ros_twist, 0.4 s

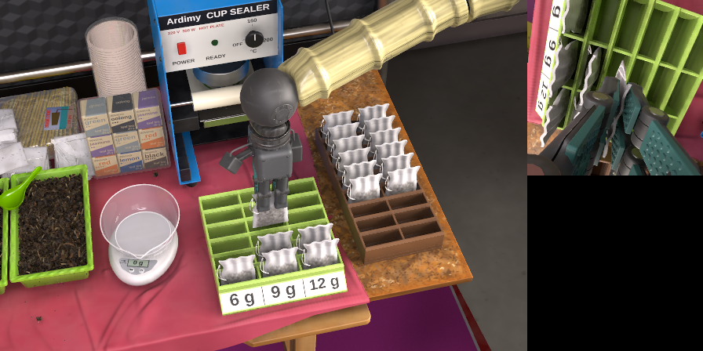R 708 -191 151, 1 0 -100, 66 -75 1, 6. Base. Camera 235 640 1274, 34 -58 -74, -87 -48 -2

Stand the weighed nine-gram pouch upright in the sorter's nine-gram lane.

twist: {linear: {x: 0.001, y: 0.000, z: -0.120}, angular: {x: 0.00, y: 0.00, z: 0.00}}
gripper: {position: 0.004}
cmd_vel: {linear: {x: 0.000, y: 0.000}, angular: {z: 0.000}}
